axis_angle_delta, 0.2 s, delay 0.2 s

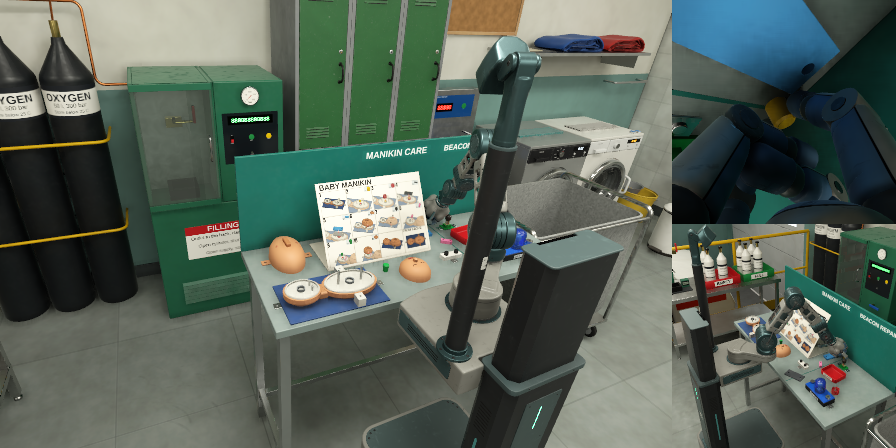R 637 -251 23, 62 -6 -78, 78 -10 62, 0, tips 0 21 129, 17 0 161, 0 -19 96, -17 0 161. Base. Camera -634 792 836, 79 -39 -47, -42 -91 5

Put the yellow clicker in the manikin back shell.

position: -0.1 0.0 2.2; rotation: -0.29 0.44 0.85 0.6; thumb: 0.0 0.8 -0.8; index: -1.6 0.0 -0.7; middle: 0.0 -0.5 0.2; ring: 1.6 0.0 -0.7
base: 0.0 0.0 0.0
